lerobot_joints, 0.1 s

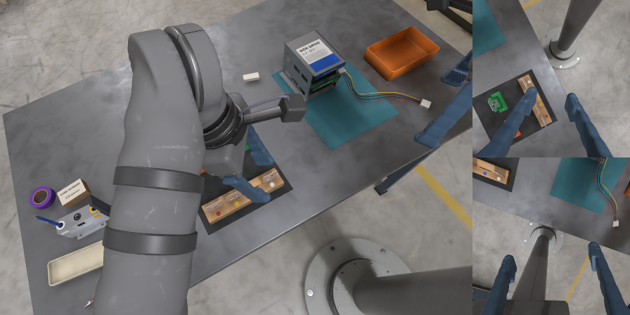R joints 107 33 -72 126 -108 128 -139, 327 -94 306, 0 0 -100, 19 -98 0, 124. L joints 99 43 -79 95 -112 134 -135, 474 185 274, -27 -19 -95, -58 81 0, 50. Camera 358 313 709, 35 -26 -90, -72 -69 -8
{"right_j1.pos": 107.0, "right_j2.pos": 33.1, "right_j3.pos": -72.2, "right_j4.pos": 126.1, "right_j5.pos": -107.9, "right_j6.pos": 128.3, "right_j7.pos": -138.5, "right_grip.pos": 100, "left_j1.pos": 98.6, "left_j2.pos": 43.0, "left_j3.pos": -79.4, "left_j4.pos": 94.6, "left_j5.pos": -111.9, "left_j6.pos": 133.7, "left_j7.pos": -135.1, "left_grip.pos": 41}

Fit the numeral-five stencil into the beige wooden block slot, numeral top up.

{"right_j1.pos": 106.9, "right_j2.pos": 33.1, "right_j3.pos": -72.2, "right_j4.pos": 126.1, "right_j5.pos": -107.8, "right_j6.pos": 128.3, "right_j7.pos": -138.5, "right_grip.pos": 100, "left_j1.pos": 90.4, "left_j2.pos": 37.4, "left_j3.pos": -76.1, "left_j4.pos": 80.0, "left_j5.pos": -111.3, "left_j6.pos": 129.0, "left_j7.pos": -130.9, "left_grip.pos": 30}
